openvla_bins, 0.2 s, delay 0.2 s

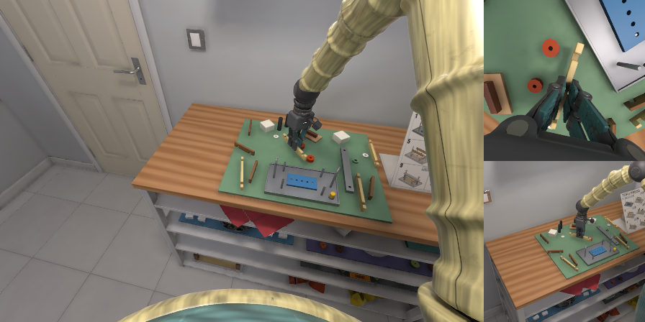R 214 -72 883, 0 71 70, -91 29 -30, 8. Base. Camera 641, 0 -72 -70

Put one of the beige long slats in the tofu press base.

130 141 103 128 88 89 1 128 128 128
